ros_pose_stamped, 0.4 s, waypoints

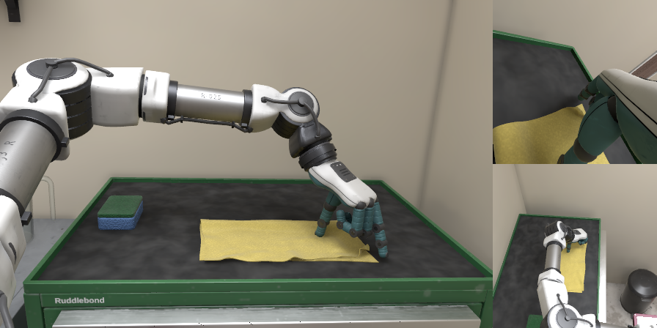R 652 -546 16, -4 -4 -100, -73 -68 5, 72, tips 14 -12 123, 16 106 124, 6 43 74, -10 41 66. Camera 47 -321 324, 96 -7 -28, -6 -100 3
pose: {position: {x: 0.6519, y: -0.5462, z: 0.0157}, orientation: {x: 0.916, y: -0.401, z: -0.011, w: 0.024}}
gripper: {position: 0.0721}
thumb: {thumb_x: 0.0139, thumb_y: -0.0125, thumb_z: 0.1227}
index: {index_x: 0.0157, index_y: 0.1058, index_z: 0.1237}
middle: {middle_x: 0.0062, middle_y: 0.0434, middle_z: 0.0742}
ring: {ring_x: -0.0100, ring_y: 0.0405, ring_z: 0.0660}

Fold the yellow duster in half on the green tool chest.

pose: {position: {x: 0.6498, y: -0.5481, z: 0.0157}, orientation: {x: 0.916, y: -0.401, z: -0.012, w: 0.026}}
gripper: {position: 0.0693}
thumb: {thumb_x: 0.0149, thumb_y: -0.0095, thumb_z: 0.1237}
index: {index_x: 0.0149, index_y: 0.1048, index_z: 0.1237}
middle: {middle_x: 0.0062, middle_y: 0.0434, middle_z: 0.0743}
ring: {ring_x: -0.0100, ring_y: 0.0405, ring_z: 0.0653}
